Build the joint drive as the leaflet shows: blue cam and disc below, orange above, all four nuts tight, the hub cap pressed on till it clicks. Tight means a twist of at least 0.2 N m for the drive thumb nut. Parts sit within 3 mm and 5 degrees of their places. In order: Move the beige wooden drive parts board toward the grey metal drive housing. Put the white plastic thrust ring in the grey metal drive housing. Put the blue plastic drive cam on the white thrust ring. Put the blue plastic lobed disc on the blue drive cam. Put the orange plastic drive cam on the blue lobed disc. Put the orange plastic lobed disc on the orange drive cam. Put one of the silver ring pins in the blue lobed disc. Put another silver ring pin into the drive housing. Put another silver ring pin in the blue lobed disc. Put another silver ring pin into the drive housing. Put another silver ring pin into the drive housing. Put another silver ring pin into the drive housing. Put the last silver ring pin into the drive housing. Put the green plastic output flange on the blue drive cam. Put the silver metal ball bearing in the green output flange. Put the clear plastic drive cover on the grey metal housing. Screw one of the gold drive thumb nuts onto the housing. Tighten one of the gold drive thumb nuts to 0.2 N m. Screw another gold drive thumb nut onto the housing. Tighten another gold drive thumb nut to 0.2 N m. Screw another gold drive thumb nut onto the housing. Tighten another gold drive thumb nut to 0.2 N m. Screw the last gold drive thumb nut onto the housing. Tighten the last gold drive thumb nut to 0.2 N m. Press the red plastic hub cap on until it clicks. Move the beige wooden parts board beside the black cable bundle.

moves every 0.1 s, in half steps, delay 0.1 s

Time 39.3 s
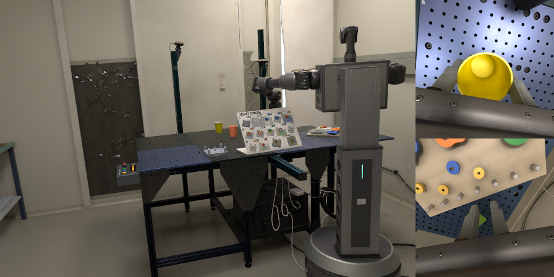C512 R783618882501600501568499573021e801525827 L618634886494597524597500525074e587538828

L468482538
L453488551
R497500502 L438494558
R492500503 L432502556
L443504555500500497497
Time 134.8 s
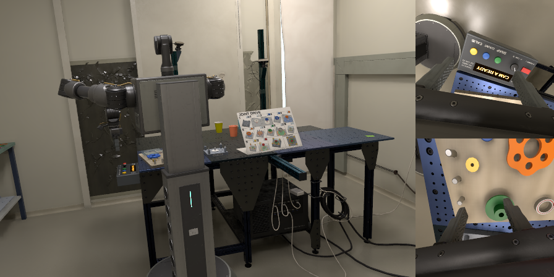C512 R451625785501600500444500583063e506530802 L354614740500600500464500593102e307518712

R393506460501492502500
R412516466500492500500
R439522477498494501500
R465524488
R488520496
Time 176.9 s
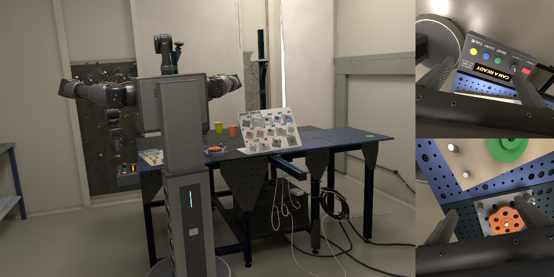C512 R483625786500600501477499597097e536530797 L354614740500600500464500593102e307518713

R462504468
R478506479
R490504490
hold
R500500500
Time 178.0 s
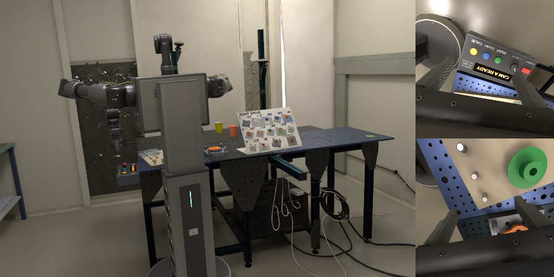C512 R474629779500600500476500597092e524535800 L354613740500600500464500593102e307518713

R500540500500500500460e494524499
R500524500501500502460
R499510498501500502464
hold
R500500500
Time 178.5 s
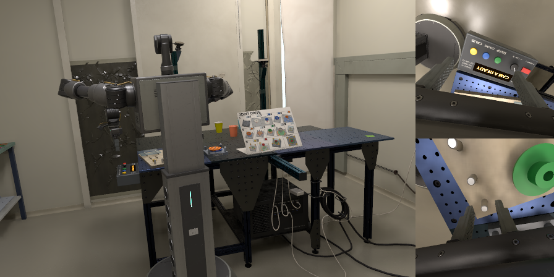C512 R474638779500600500475500597029e523541800 L354613740500600500464500593102e307518713

hold
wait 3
R500500500500500500479
hold
hold
hold
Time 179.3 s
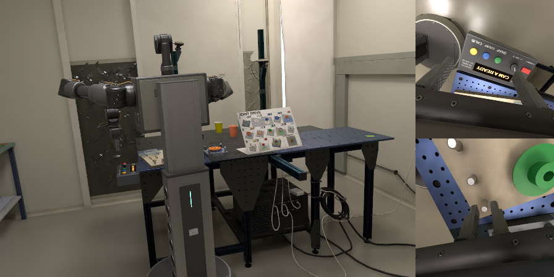C512 R474638779500600500475500597015e523541800 L354613740500600500464500593102e307518713

hold
hold
R500496500
R500490500
R500482500500500497500
R500472500
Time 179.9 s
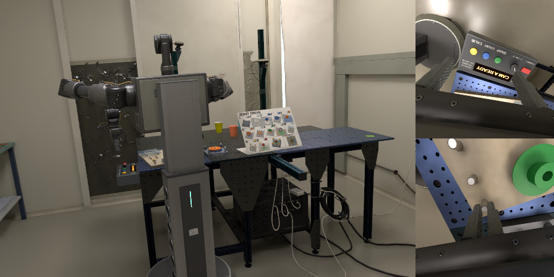C512 R474637779500600500475500597011e523540800 L354613740500600500464500593102e307518713

R500458500
R500446500
R505438504
R513432511e522440497
R531440530e542430490
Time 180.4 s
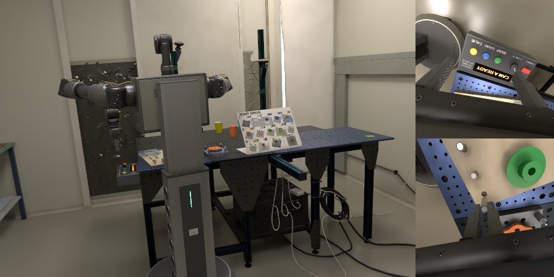C512 R474625779501600500475500597011e524531800 L354613740500600500464500593102e307518713

R553460553e568444481
R570480571e589472474
R579494581e596490469
R583500583e585500467
R582500584e571502469
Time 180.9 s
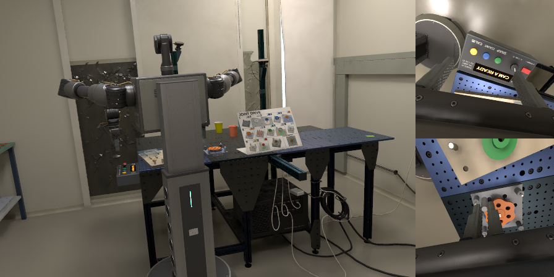C512 R488616793501600500475500597011e542520795 L354614740500600500464500593102e307518713

R575506574e559512473
R567516567
R550530550
R530542532
R513544515
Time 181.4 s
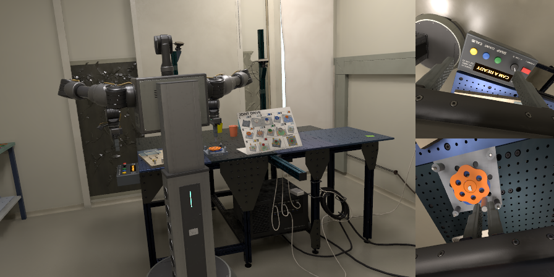C512 R507619812501600500475500597011e555524788 L354613740500600500464500593102e307518712

R503532505
R499518498
hold
hold
hold
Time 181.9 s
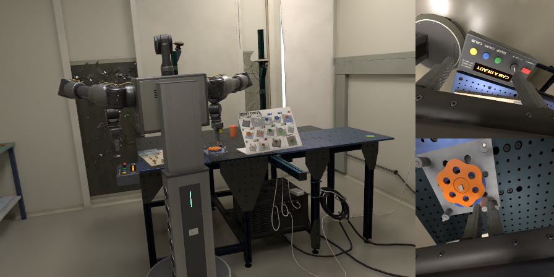C512 R508627813501600500475500597011e555528789 L354613740500600500464500593102e307518712

hold
R500504503500500503500
R500508503
R500512500
R500512500
R500512500
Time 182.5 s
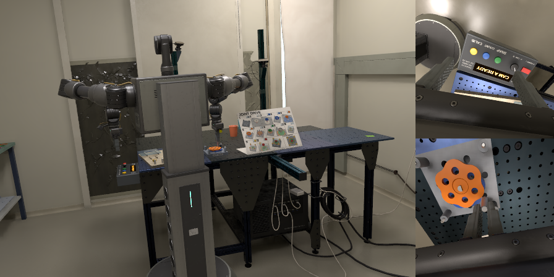C512 R508628814500600500475500597011e555529789 L354613740500600500464500593102e307518712

R500510500
R500510500
R500510500
R499512498
R499512498
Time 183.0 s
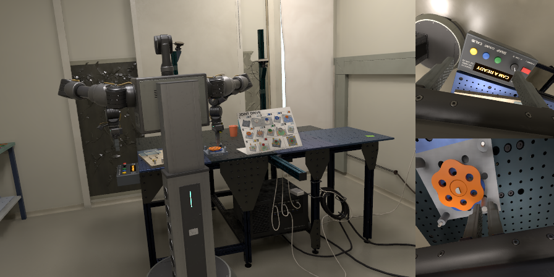C512 R508631814500600500475500597011e554530789 L354613740500600500464500593102e307518712

R500510500
R500510500
R500512500
R500512500
R500510500
